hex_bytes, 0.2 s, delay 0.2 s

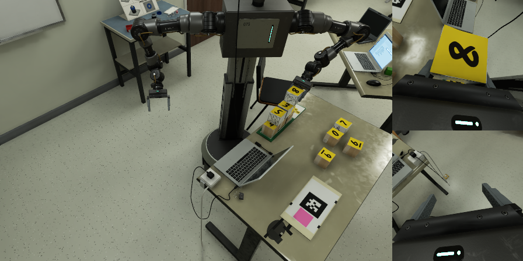R -230 1059 1148, 6 64 -76, -100 0 -8, 110. L 619 1022 1224, -52 67 -52, -70 0 71, 78. Base. Camera 1259, 0 74 67, 100 0 0

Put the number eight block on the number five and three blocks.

8008008008008008000007A882D915800800800590800800800
